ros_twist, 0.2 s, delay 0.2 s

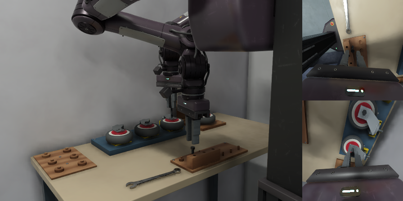R 509 -39 959, 0 0 -100, 86 52 0, 11. L 208 63 927, 0 0 -100, 99 -11 0, 22. Base. Camera -447 506 1202, 88 -42 -20, -44 -90 -3

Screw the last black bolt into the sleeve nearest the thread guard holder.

right_twist: {linear: {x: -0.008, y: 0.000, z: -0.065}, angular: {x: 0.00, y: 0.00, z: 0.00}}
right_gripper: {position: 0.000}
left_twist: {linear: {x: 0.002, y: -0.002, z: -0.054}, angular: {x: 0.00, y: 0.00, z: 0.00}}
left_gripper: {position: 0.022}
cmd_vel: {linear: {x: 0.000, y: 0.000}, angular: {z: 0.00}}
